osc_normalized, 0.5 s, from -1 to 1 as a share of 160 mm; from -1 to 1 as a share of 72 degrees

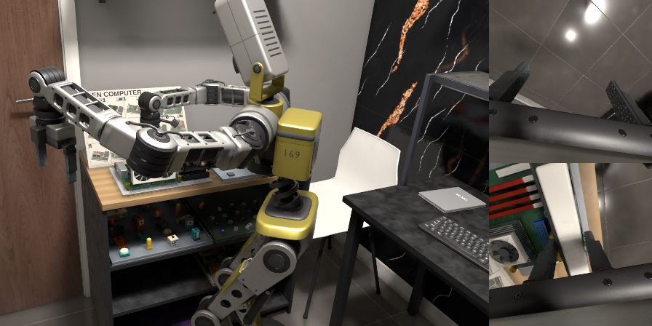R 450 -77 117, 0 0 -100, -67 74 0, 39. L 432 444 307, 0 0 -100, -92 38 0, 110. Base. Camera -225 1271 798, 22 -88 -41, -96 -27 7

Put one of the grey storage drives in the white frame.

[-0.117, -0.330, 0.247, 0.000, 0.000, 0.000, 0.29, 0.000, 0.000, 0.000, 0.000, 0.000, 0.000, -1.00, 0.000, 0.000, 0.000]
